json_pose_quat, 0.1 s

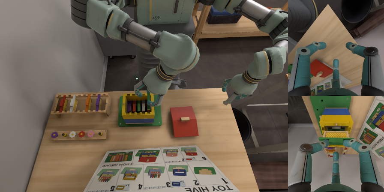R 528 -106 222, -1 -37 -93, 86 -47 18, 37, tips 0 -28 147, 25 15 147, -20 11 145. L 487 288 104, 0 0 -100, 21 98 0, 59, tips 0 38 146, 33 -19 147, -33 -19 147. Base. Camera 781 -106 705, -46 -1 -89, 3 100 -3
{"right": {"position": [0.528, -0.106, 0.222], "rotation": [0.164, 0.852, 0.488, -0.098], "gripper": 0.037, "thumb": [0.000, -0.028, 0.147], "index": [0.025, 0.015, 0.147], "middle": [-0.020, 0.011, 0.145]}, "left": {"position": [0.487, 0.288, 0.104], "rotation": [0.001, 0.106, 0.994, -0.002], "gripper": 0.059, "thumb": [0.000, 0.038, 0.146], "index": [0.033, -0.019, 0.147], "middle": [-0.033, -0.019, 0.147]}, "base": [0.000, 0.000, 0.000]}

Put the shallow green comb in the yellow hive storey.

{"right": {"position": [0.528, -0.106, 0.214], "gripper": 0.022, "thumb": [0.000, -0.024, 0.146], "index": [0.020, 0.010, 0.145]}, "left": {"position": [0.487, 0.289, 0.104], "gripper": 0.060, "index": [0.033, -0.019, 0.146], "middle": [-0.033, -0.019, 0.146]}}
